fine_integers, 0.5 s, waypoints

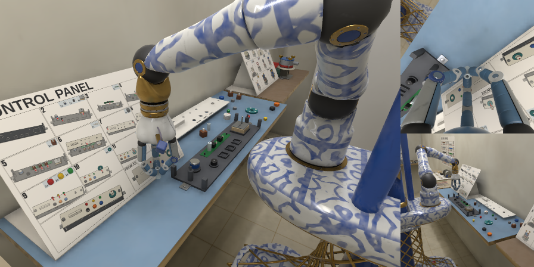R 381 296 71, 0 1 -100, 95 30 1, 8, tips 0 -11 146, 10 6 146, -11 7 146. Base. Camera 56 663 433, 43 -76 -48, -86 -51 3
38114,29608,7086,18622,25296,115,752,0,-1110,14596,992,585,14614,-1088,652,14618,0,0,0

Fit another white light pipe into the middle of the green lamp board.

36839,16066,8086,10083,29747,4,0,0,-435,14295,-14,26,14077,-48,63,14043,35,13,4
